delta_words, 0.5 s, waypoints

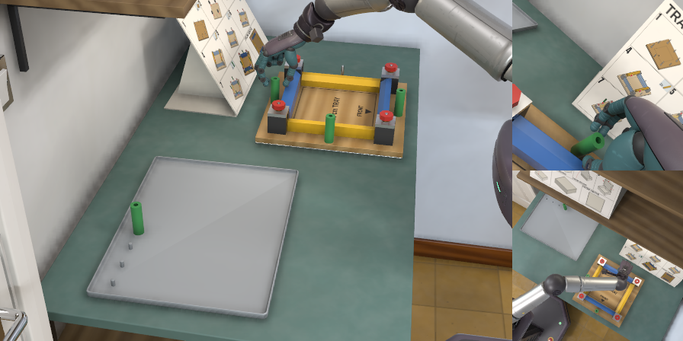R 53 874 1657, -5 100 -1, -99 -5 9, 33, tips 15 23 124, 23 71 125, 6 71 125, -10 40 62, -22 39 56. Base. Camera 1755, 0 57 82, 100 0 0

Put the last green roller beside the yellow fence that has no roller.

R left 14 up 40 near 25 close 1t500500501i500501500m500500501r500500504l501500503
